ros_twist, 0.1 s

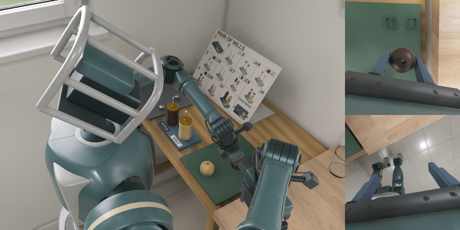R 333 -250 324, 0 0 -100, 0 -100 0, 110. L 498 84 90, 43 -1 -90, -3 -100 0, 52. Base. Camera 15 -558 977, 25 71 -66, 95 -32 2

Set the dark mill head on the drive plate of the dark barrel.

right_twist: {linear: {x: 0.000, y: 0.000, z: 0.000}, angular: {x: 0.00, y: 0.00, z: 0.00}}
right_gripper: {position: 0.110}
left_twist: {linear: {x: -0.057, y: 0.141, z: 0.180}, angular: {x: 0.00, y: -0.01, z: 0.15}}
left_gripper: {position: 0.042}
cmd_vel: {linear: {x: 0.000, y: 0.000}, angular: {z: 0.00}}
